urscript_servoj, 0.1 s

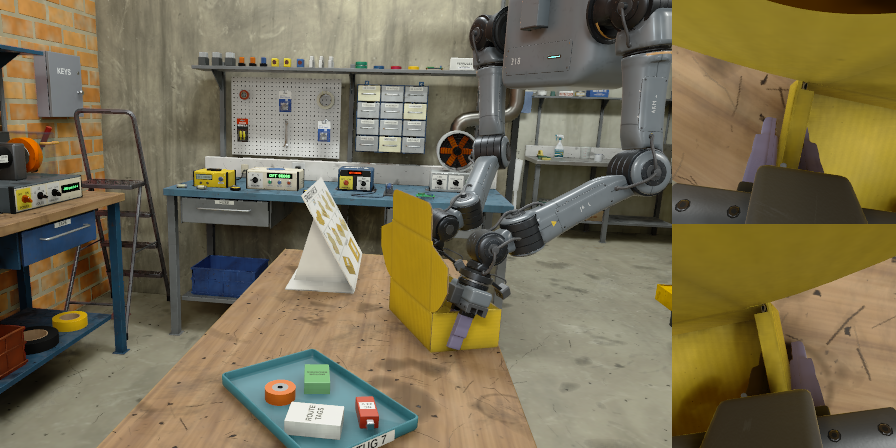R joints -1 -9 -36 63 37 -48 12, 396 -33 24, 35 -10 -93, -16 -99 5, 16. L joints -5 8 -14 76 -2 -50 10, 431 218 23, 33 0 -94, -13 -99 -5, 16. Torso joints 713. Base. Camera 1067 1103 482, -37 -91 -20, -93 38 3
servoj([-0.0159, -0.1569, -0.6352, 1.1008, 0.6529, -0.8307, 0.2127]) # right
rq_move(212) # right
servoj([-0.0871, 0.1446, -0.2529, 1.3225, -0.0319, -0.8748, 0.1793]) # left
rq_move(211) # left
set_torso([0.713])
set_base([0.000, 0.000, 0.0000])

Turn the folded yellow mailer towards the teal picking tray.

servoj([-0.0177, -0.1551, -0.6396, 1.0803, 0.6473, -0.7918, 0.2253]) # right
rq_move(219) # right
servoj([-0.1022, 0.1539, -0.2517, 1.3351, -0.0331, -0.8265, 0.1777]) # left
rq_move(212) # left
set_torso([0.711])
set_base([0.000, 0.000, 0.0003])
